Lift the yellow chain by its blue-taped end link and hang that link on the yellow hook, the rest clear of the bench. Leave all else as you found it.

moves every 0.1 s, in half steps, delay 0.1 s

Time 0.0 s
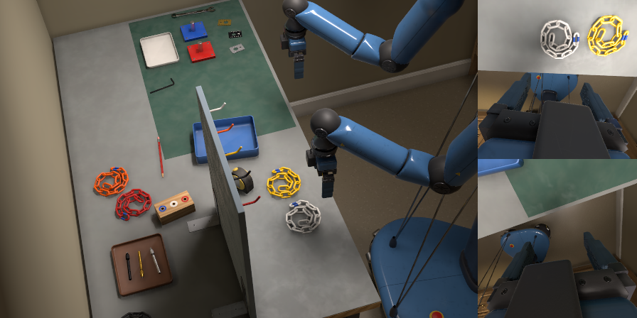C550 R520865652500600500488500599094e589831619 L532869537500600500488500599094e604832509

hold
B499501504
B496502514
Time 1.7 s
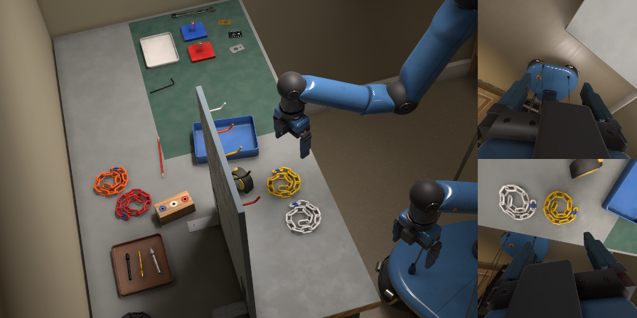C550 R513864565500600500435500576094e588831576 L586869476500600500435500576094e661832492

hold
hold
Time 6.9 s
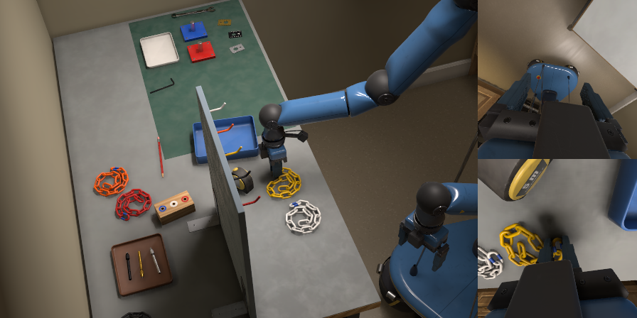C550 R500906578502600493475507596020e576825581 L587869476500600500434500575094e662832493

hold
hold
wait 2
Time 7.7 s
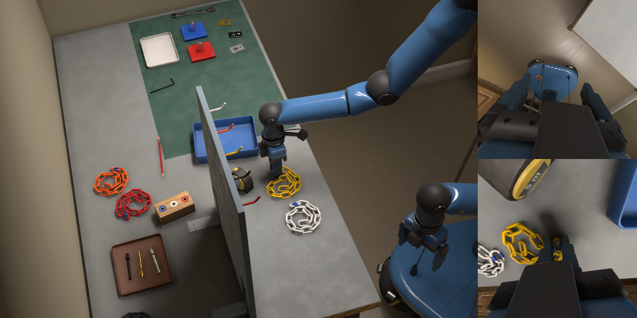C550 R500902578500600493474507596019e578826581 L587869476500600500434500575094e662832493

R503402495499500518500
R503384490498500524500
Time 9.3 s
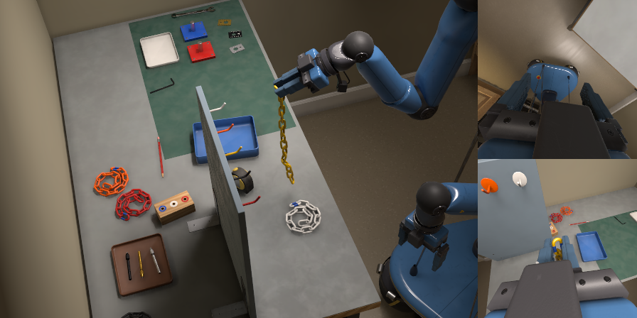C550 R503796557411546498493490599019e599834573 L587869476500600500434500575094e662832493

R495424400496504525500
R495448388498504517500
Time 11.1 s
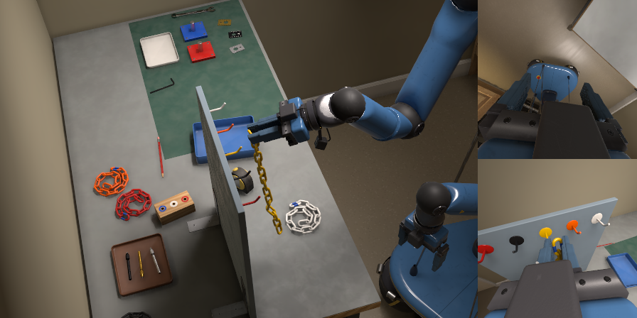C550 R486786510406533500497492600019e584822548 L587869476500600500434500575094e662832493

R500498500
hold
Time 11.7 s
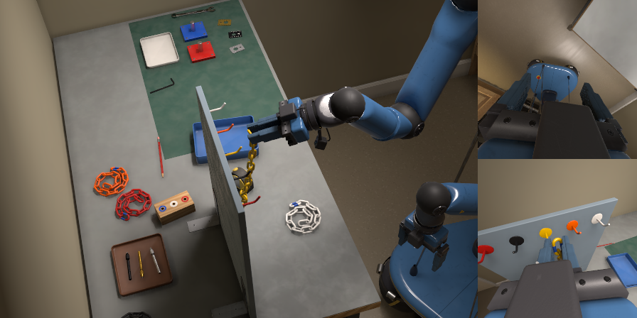C550 R486786510406533500497492600019e584822548 L587869476500600500434500575094e662832493

hold
hold
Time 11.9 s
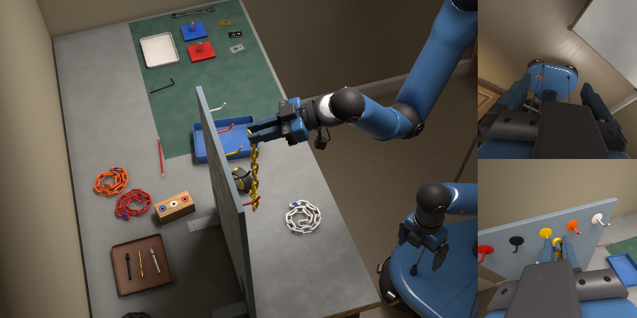C550 R486786510406533500497492600019e584822548 L587869476500600500434500575094e662832493

hold
hold
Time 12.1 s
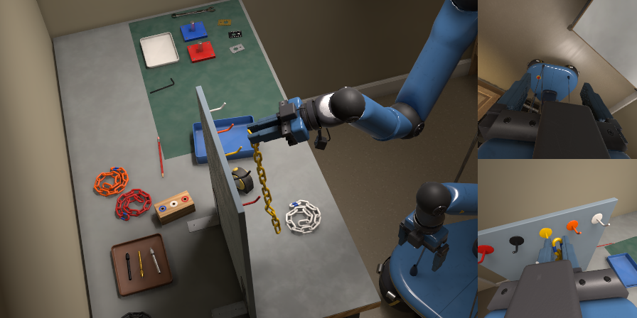C550 R486786510406533500497492600019e584822548 L587869476500600500434500575094e662832493

hold
hold
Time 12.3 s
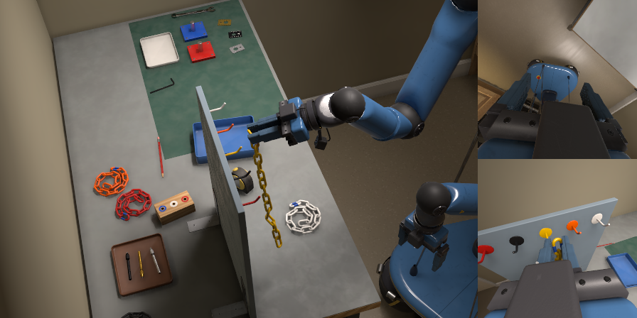C550 R486786510406533500497492600019e584822548 L587869476500600500434500575094e662832493

hold
hold
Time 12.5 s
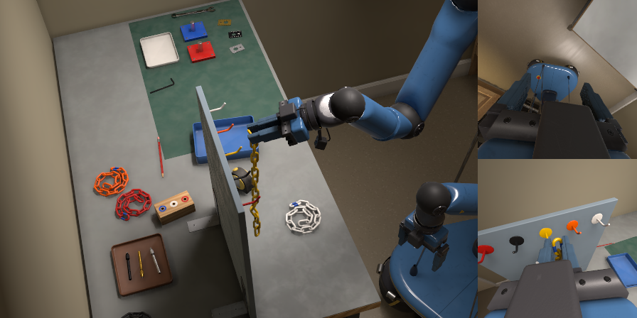C550 R486786510406533500497492600019e584822548 L587869476500600500434500575094e662832493

hold
hold
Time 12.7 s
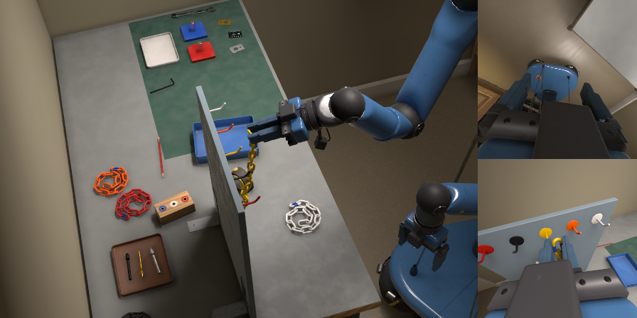C550 R486786510406533500497492600019e584822548 L587869476500600500434500575094e662832493

hold
hold
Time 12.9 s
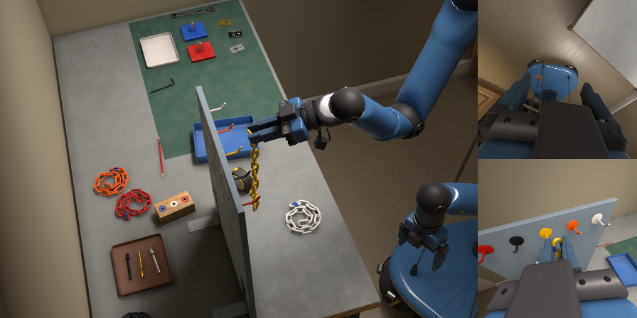C550 R486786510406533500497492600019e584822548 L587869476500600500434500575094e662832493

hold
hold
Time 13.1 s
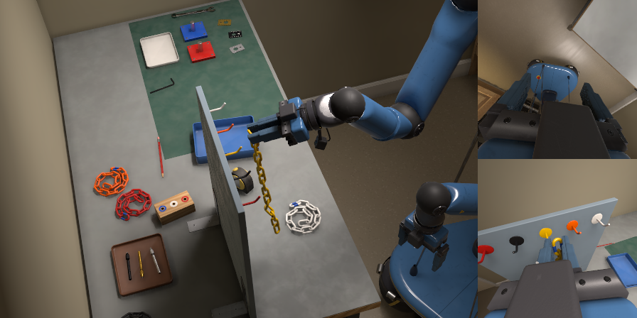C550 R486786510406533500497492600019e584822548 L587869476500600500434500575094e662832493

hold
R494510490498500499496
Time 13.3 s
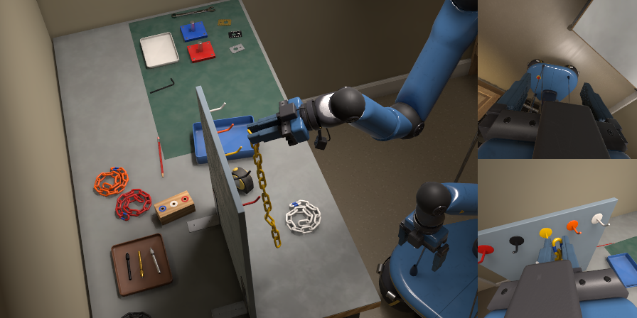C550 R486786510406533500497492600019e584822548 L587869476500600500434500575094e662832493

R487520482497498496500
R484520480
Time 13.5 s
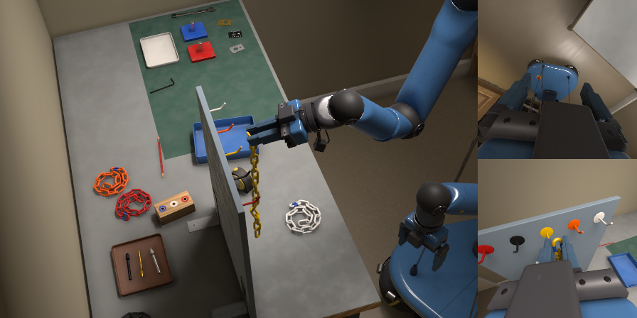C550 R484789508406535499496493600019e584822547 L587869476500600500434500575094e662832493

R484514484
R483508489
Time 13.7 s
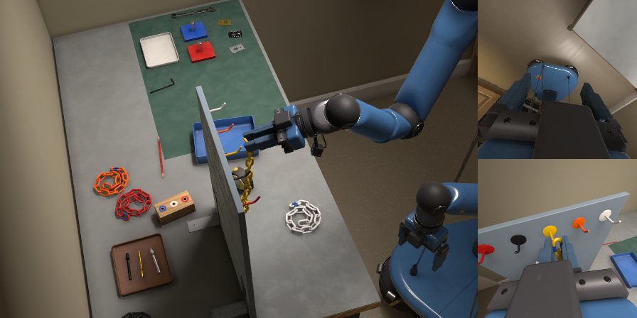C550 R483790506406535499496493600019e584822547 L587869476500600500434500575094e662832493

R486506492
R489508496
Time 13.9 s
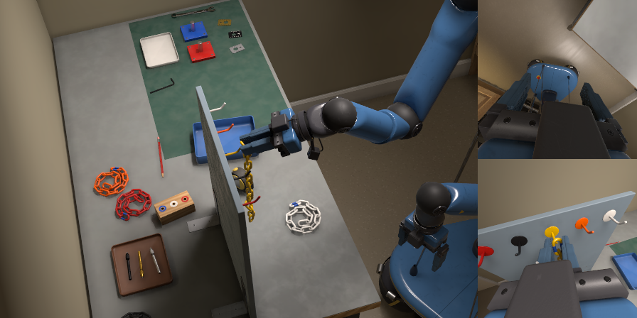C550 R480791505406535499496493600019e583821546 L587869476500600500434500575094e662832493

R489510496
R487514495
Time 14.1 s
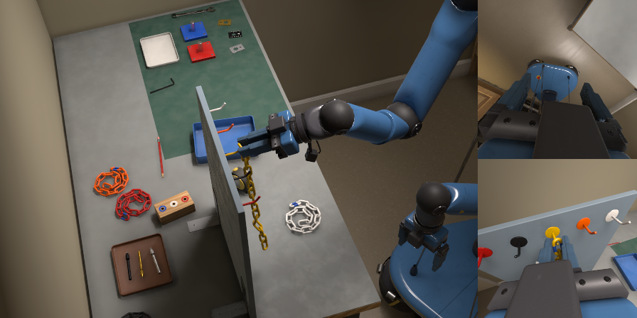C550 R479792504406535498496493600019e582821546 L587869476500600500434500575094e662832493

R486514497
R488512498
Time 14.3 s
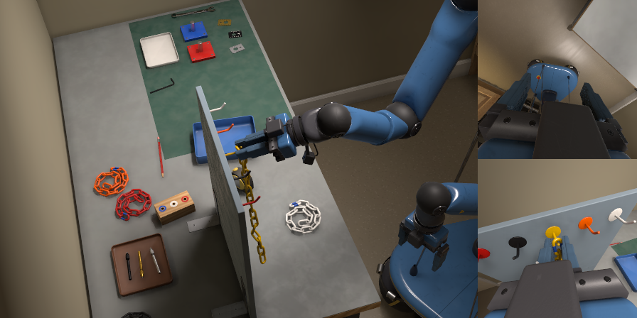C550 R478794504406535498496493600019e582821546 L587869476500600500434500575094e662832493

R492510498
R498506499
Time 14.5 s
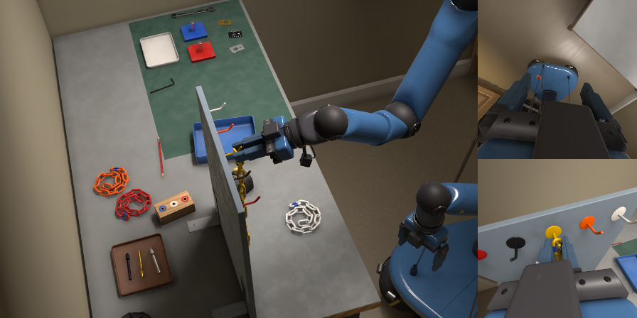C550 R476795503406535498496493600019e582820547 L587869476500600500434500575094e662832493

hold
hold
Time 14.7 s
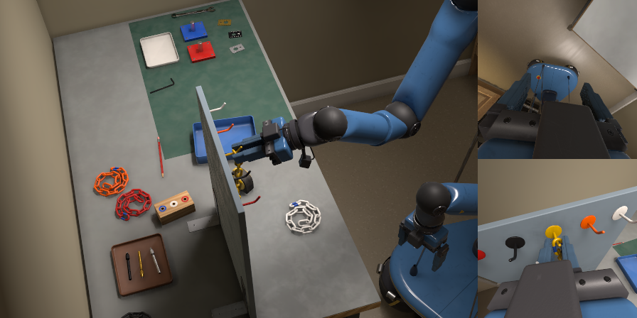C550 R476796503406535498496493600019e582821547 L587869476500600500434500575094e662832493

hold
hold
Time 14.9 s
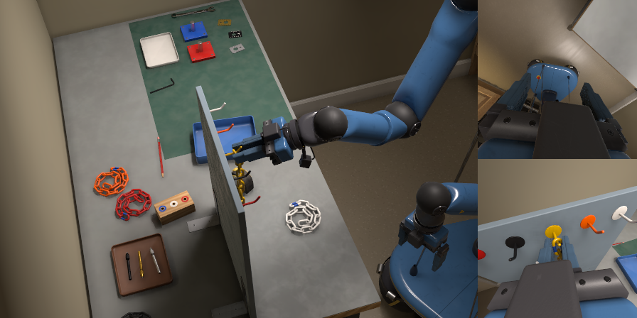C550 R476796504406535498496493600019e582821547 L587869476500600500434500575094e662832493

hold
hold
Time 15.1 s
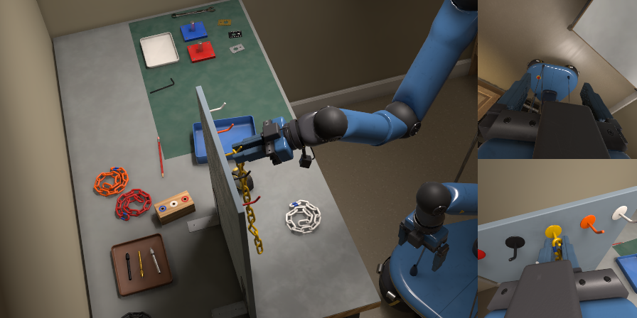C550 R476796504406535498496493600019e582821547 L587869476500600500434500575094e662832493

hold
R500500500500500500519
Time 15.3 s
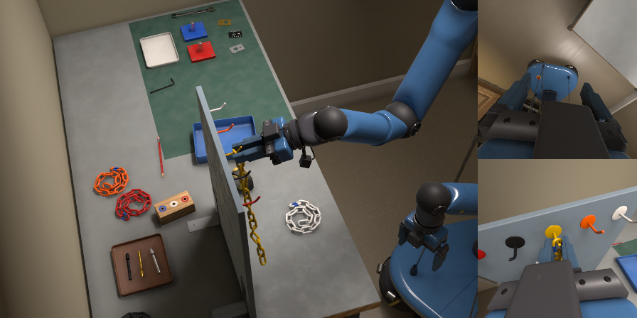C550 R476796504406535498496493600019e582821547 L587869476500600500434500575094e662832493

hold
hold
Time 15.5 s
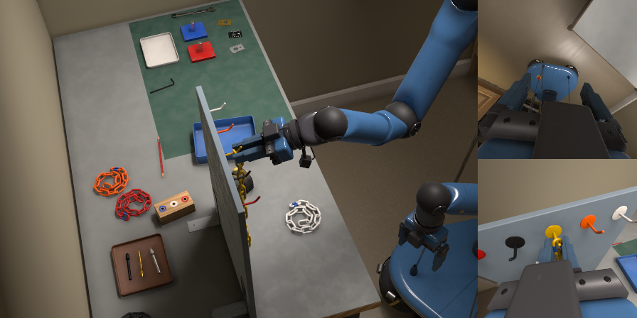C550 R476796503406535498496493600019e582821547 L587869476500600500434500575094e662832493

hold
hold
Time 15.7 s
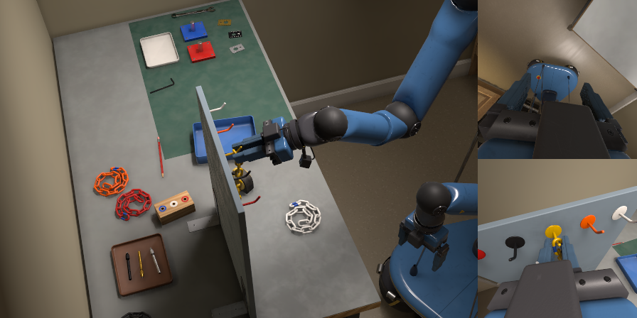C550 R476796503406535498496493600030e582821547 L587869476500600500434500575094e662832493

hold
R502498501
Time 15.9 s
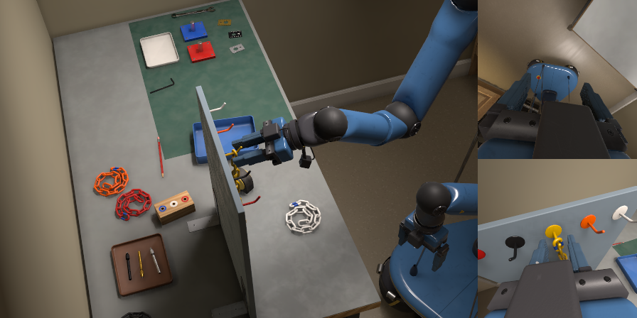C550 R476796503406535498496493600038e582821547 L587869476500600500434500575094e662832493

R513494500
R529490502
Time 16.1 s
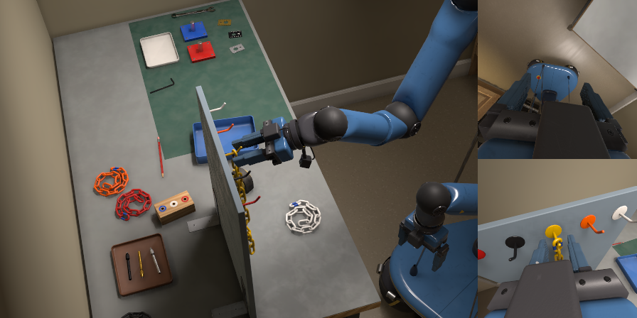C550 R477796504406535498496493600038e582821547 L587869476500600500434500575094e662832493

R555478500
R581468501
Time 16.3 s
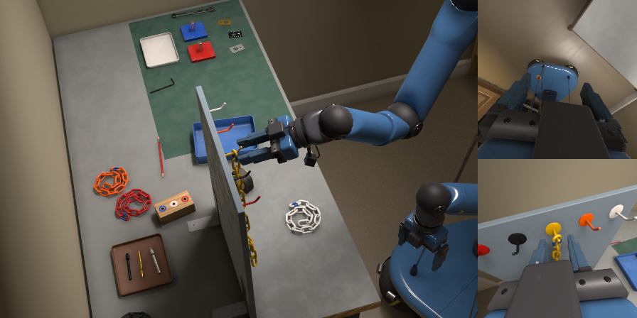C550 R481794504406535498496493600038e583821547 L587869476500600500434500575094e662832493

R588466502
R579472502
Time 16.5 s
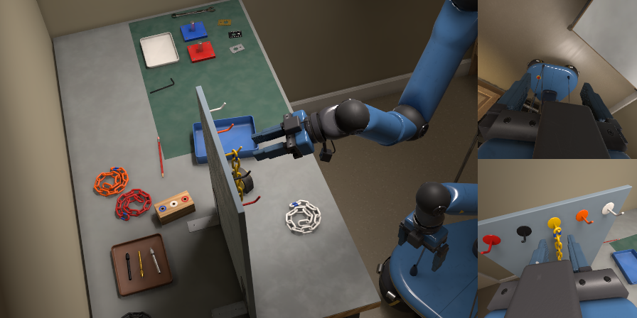C550 R493790504406535498495493600038e589824547 L587869476500600500434500575094e662832493

R550482500
R518494501
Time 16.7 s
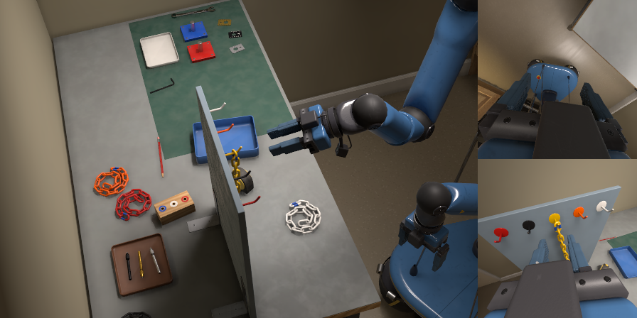C550 R499787504406535498495493600038e591825546 L588869476500600500434500575094e662832493

hold
hold
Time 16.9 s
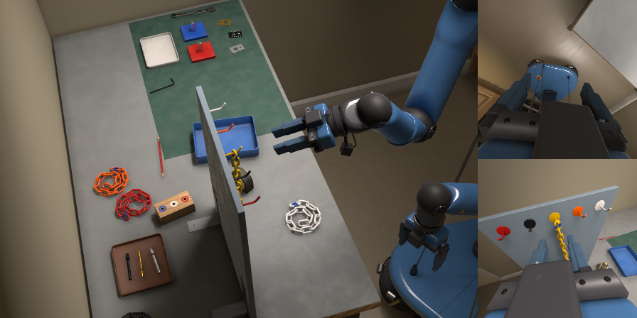C550 R500787504406535498495493600038e591825546 L587869476500600500434500575094e662832493

hold
hold
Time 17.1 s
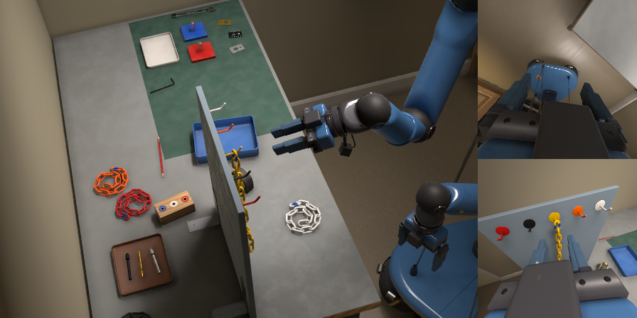C550 R499787504406535498496493600038e591825546 L587869476500600500434500575094e662832493

hold
hold
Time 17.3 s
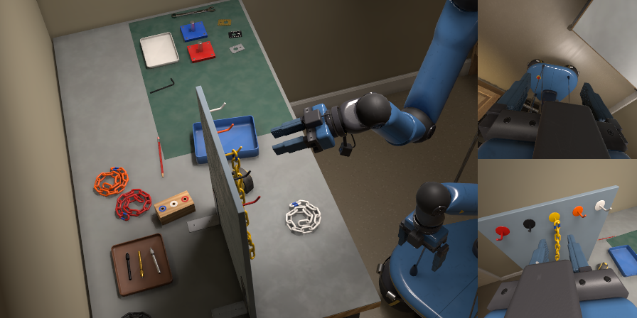C550 R499787504406535498496493600038e591825546 L587869476500600500434500575094e662832493

hold
hold
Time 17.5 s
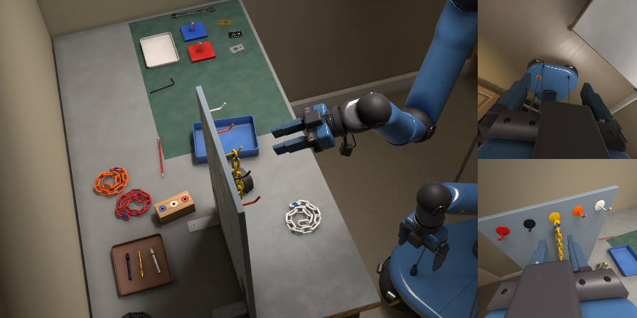C550 R500787504406535498496493600038e591825546 L587869476500600500434500575094e662832493

hold
hold
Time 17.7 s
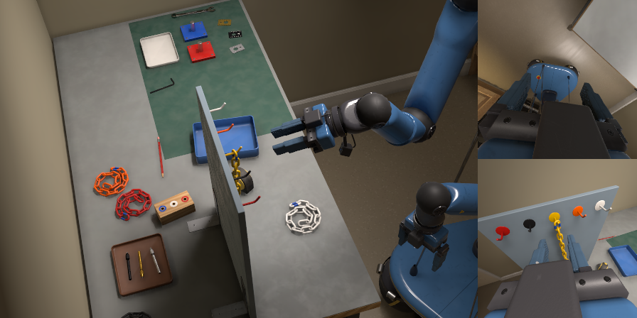C550 R499787504406535498496493600038e591825546 L587869476500600500434500575094e662832493

hold
hold
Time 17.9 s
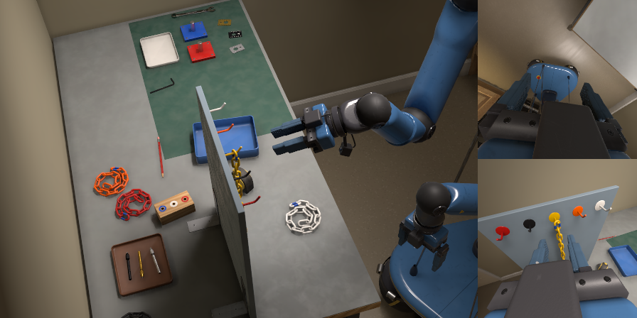C550 R499787504406535498496493600038e591825546 L587869476500600500434500575094e662832493

hold
hold
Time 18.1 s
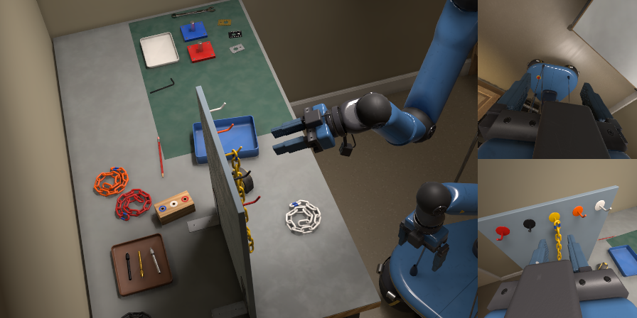C550 R499787504406535498496493600038e591825546 L587869476500600500434500575094e662832493

hold
hold
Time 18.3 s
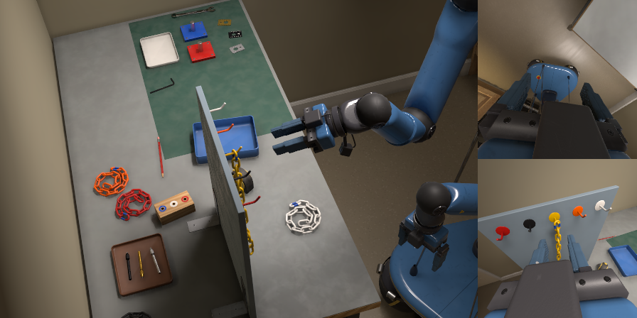C550 R499787504406535498496493600038e591825546 L587869476500600500434500575094e662832493

hold
hold
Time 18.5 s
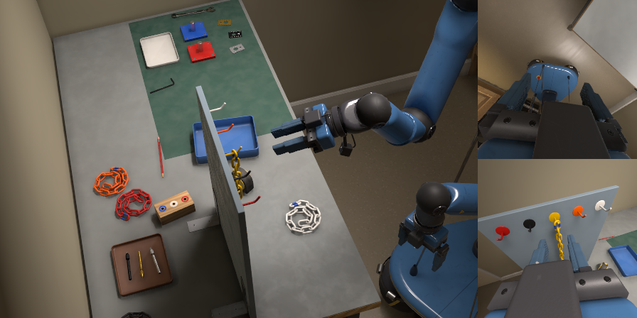C550 R499787504406535498496493600038e591825546 L587869476500600500434500575094e662832493

hold
hold
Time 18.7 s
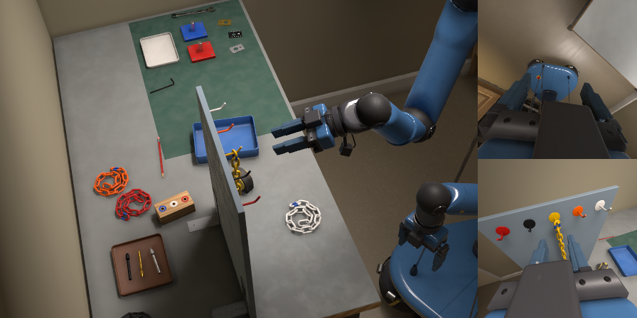C550 R499787504406535498496493600038e591825546 L587869476500600500434500575094e662832493

hold
hold
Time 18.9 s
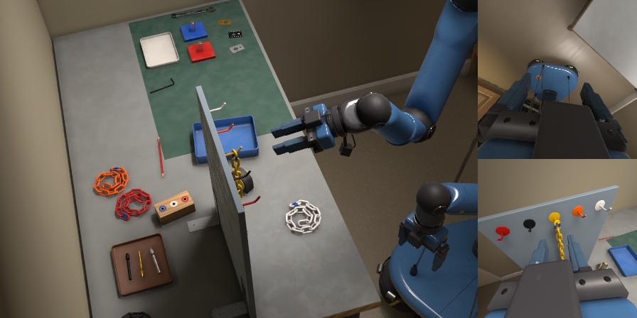C550 R499787504406535498496493600038e591825546 L587869476500600500434500575094e662832493

hold
hold
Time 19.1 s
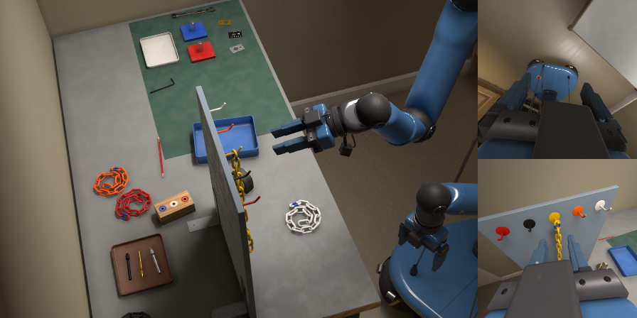C550 R499787504406535498496493600038e591825546 L587869476500600500434500575094e662832493

hold
hold
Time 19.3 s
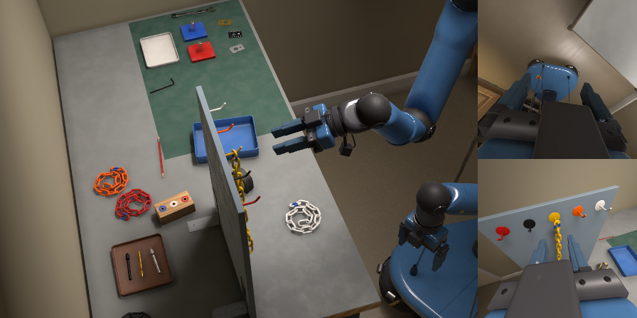C550 R499787504406535498496493600038e591825546 L587869476500600500434500575094e662832493

hold
hold
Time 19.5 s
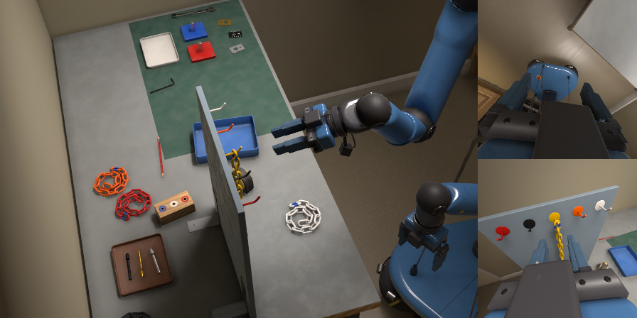C550 R499787504406535498496493600038e591825546 L587869476500600500434500575094e662832493

hold
hold
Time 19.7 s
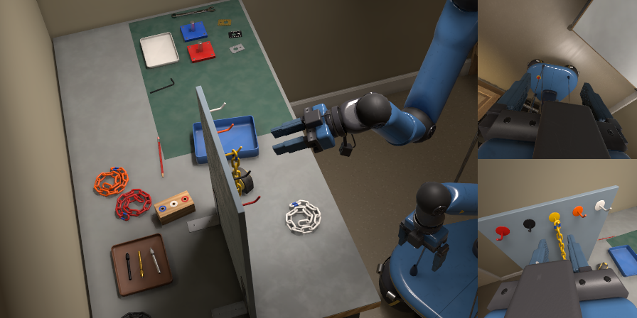C550 R499787504406535498496493600038e591825546 L587869476500600500434500575094e662832493

hold
hold
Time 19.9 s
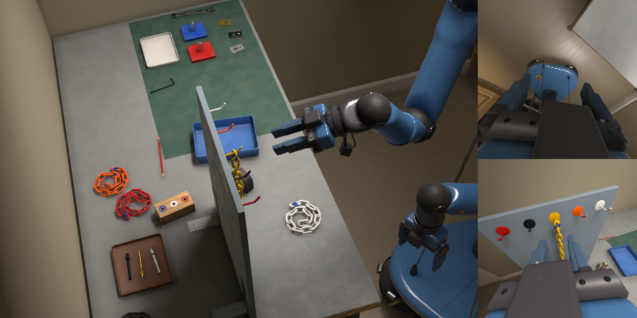C550 R499787504406535498496493600038e591825546 L587869476500600500434500575094e662832493

hold
hold
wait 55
done
